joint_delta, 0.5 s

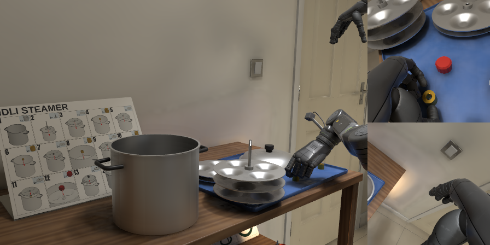R joints 116 4 -61 82 72 -115 70, 435 41 459, 0 0 -100, 100 0 0, 96, tips 15 -12 123, 21 106 124, 4 106 125, -13 107 122, -28 104 102. L joints 30 60 -49 122 20 -106 137, 406 371 16, 34 -3 -94, -8 -100 0, 20, tips 17 -22 106, 17 -71 107, 6 -43 74, -10 -40 66, -21 -39 60. Torso joints 317. Base. Camera -234 1372 403, 76 -63 -18, -64 -77 0

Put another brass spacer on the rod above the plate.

L491494494488487513504494t500494500i500505500m500500500r500500500l500500500 B500500500
